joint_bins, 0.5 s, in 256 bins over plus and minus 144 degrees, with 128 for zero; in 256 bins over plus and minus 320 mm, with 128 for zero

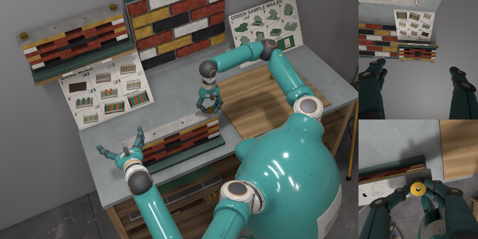R joints 103 56 -67 107 105 -97 -160, 414 -109 218, 0 0 -100, -58 -82 0, 25, tips 0 -23 146, 12 19 147, -12 20 147. L joints 93 130 -61 125 -51 25 83, 433 348 461, 88 -41 -24, 42 91 0, 126, tips 0 75 145, 12 -74 147, -12 -74 147. Torso joints 477. Base. Camera -280 718 1421, 48 -44 -76, -75 -65 -10

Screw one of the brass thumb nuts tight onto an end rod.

129 128 126 128 129 129 160 10 128 142 121 128 118 123 128 118 123 128 128 128 128 128 128 128 255 128 128 128 128 128 128 128 128 128 128 128 128 128
